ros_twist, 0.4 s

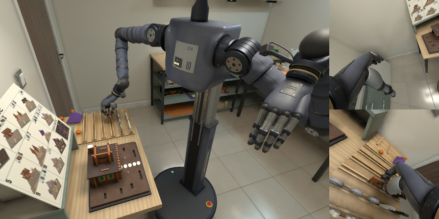R 310 -412 76, 0 0 -100, 92 -40 0, 2, tips 15 37 124, 24 53 126, 6 55 125, -10 40 59, -21 40 54. L 288 425 448, 0 0 -100, -100 0 0, 96, tips 15 12 123, 21 -106 124, 4 -106 125, -13 -107 122, -28 -104 102. Base. Camera 720 514 731, -58 -61 -54, -73 68 3

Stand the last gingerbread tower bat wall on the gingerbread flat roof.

right_twist: {linear: {x: 0.093, y: 0.150, z: 0.126}, angular: {x: 0.00, y: 0.00, z: 0.71}}
right_gripper: {position: 0.001}
right_thumb: {thumb_x: 0.000, thumb_y: 0.000, thumb_z: 0.000}
right_index: {index_x: 0.000, index_y: 0.000, index_z: 0.000}
right_middle: {middle_x: 0.000, middle_y: 0.000, middle_z: 0.000}
right_ring: {ring_x: 0.000, ring_y: 0.004, ring_z: -0.007}
right_little: {little_x: -0.001, little_y: 0.004, little_z: -0.005}
left_twist: {linear: {x: 0.000, y: 0.000, z: 0.000}, angular: {x: 0.00, y: 0.00, z: 0.00}}
left_gripper: {position: 0.096}
left_thumb: {thumb_x: 0.000, thumb_y: 0.000, thumb_z: 0.000}
left_index: {index_x: 0.000, index_y: 0.000, index_z: 0.000}
left_middle: {middle_x: 0.000, middle_y: 0.000, middle_z: 0.000}
left_ring: {ring_x: 0.000, ring_y: 0.000, ring_z: 0.000}
left_little: {little_x: 0.000, little_y: 0.000, little_z: 0.000}
cmd_vel: {linear: {x: 0.000, y: 0.000}, angular: {z: 0.000}}
